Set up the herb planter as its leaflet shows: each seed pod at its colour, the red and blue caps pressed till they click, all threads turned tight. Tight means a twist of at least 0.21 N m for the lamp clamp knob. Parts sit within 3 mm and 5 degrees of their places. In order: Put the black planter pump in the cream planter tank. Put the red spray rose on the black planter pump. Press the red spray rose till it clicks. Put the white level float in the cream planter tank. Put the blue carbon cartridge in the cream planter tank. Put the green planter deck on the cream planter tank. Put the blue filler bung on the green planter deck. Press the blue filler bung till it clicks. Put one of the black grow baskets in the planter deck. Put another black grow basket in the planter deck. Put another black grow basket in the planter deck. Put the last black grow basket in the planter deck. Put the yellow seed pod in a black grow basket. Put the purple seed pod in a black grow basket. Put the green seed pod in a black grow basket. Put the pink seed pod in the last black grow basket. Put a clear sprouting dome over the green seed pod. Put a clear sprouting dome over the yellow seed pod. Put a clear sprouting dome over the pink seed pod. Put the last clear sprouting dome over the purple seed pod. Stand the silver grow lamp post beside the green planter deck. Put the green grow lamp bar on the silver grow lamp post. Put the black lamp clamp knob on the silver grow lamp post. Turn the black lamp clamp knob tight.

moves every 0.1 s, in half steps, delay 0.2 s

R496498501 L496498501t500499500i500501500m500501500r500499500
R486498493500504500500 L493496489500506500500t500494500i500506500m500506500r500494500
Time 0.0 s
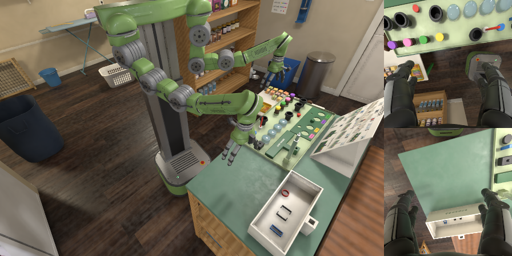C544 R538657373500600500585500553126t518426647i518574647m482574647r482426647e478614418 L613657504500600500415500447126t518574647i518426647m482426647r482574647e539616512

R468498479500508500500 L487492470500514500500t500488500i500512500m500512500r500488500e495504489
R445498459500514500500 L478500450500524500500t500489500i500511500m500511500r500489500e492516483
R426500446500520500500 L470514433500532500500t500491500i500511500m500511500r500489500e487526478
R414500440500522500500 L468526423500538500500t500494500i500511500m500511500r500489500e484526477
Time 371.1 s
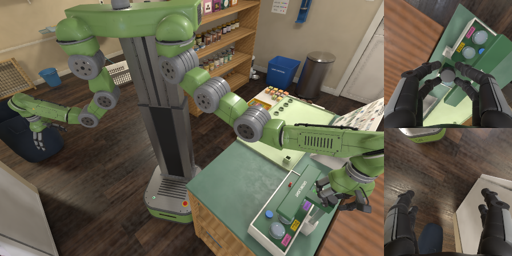C544 R285677432500600500467500406126t518426647i518574647m482574647r482426647e356643435 L596647313500600500401500515025t518520647i518479647m482480646r482521647e540606362

hold
L499498502t500496500i500504500m500504500r500496500
Lt500495500i500505500m500505500r500495500
Lt500495500i500505500m500505500r500495500
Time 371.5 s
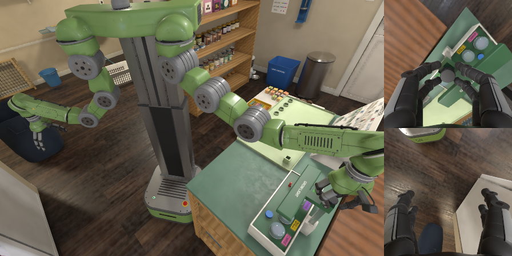C544 R285677432500600500467500406126t518426647i518574647m482574647r482426647e356643435 L596647313500600500401500514024t518520647i518480647m482480646r482520647e540606362

Lt500495500i500505500m500505500r500495500
Lt500495500i500505500m500505500r500495500
Lt500496500i500505500m500505500r500495500
Lt500498499i500503499m500503499r500497499
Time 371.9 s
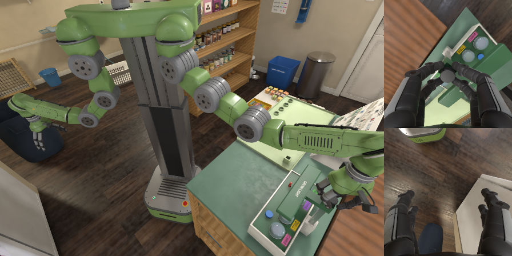C544 R285677432500600500467500406126t518426647i518574647m482574647r482426647e356643435 L596647313500600500401500515010t518513647i518486647m482486647r482514647e540606362

Lt500496497i500507496m500507496r500492496
L499498502500504500500t500493497i500511495m500510495r500489495
L499498502500520500500t500495498i500508496m500508496
L499498502500542498500t500495498i500507497m500507497
L499498502500570498500i500507497m500507497r500493497
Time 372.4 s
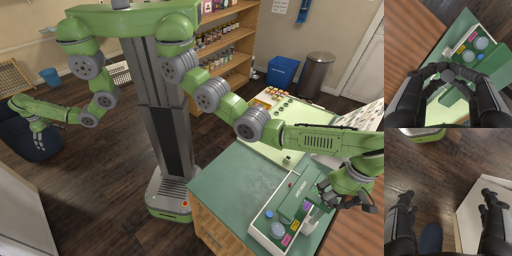C544 R285677432500600500467500406126t518426647i518574647m482574647r482426647e356643435 L596647313500600500402500518000t518508645i518492644m482492644r482509645e540606362

L499496502500592500500i500507498m500507498
L499496502500600500500t500495498i500508497m500508497r500492497
L499498502500602500500t500494498i500510496m500509496r500490496
L499498502500604500500t500492497i500511495m500511495r500488495
